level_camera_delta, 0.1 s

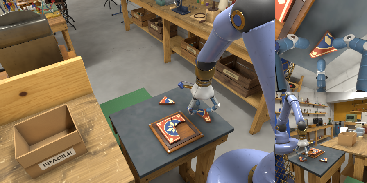R 199 653 641, -1 100 0, 84 1 55, 48, tips 0 -32 133, 28 16 133, -28 17 133. Base. Camera 693, -8 63 78, 99 12 0

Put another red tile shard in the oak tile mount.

R518510504500484499500t500500500i500500500m500500500 B500500500
